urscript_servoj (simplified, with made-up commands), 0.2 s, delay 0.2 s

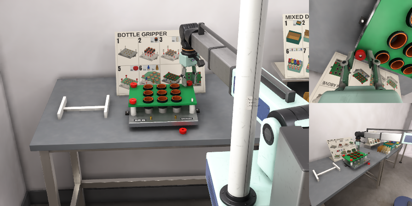R joints -14 89 175 175 0 -89 166, 837 194 112, 0 0 -100, -47 88 0, 37. Torso joints 698. Camera -847 385 923, 88 -2 -48, -4 -100 -3
servoj([-0.2424, 1.5606, 0.175, 0.175, -0.0026, -1.5598, 2.8977])
rq_move(157)
set_torso([0.698])

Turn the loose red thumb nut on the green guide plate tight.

servoj([-0.2421, 1.5605, 0.175, 0.175, -0.0016, -1.5580, 2.0710])
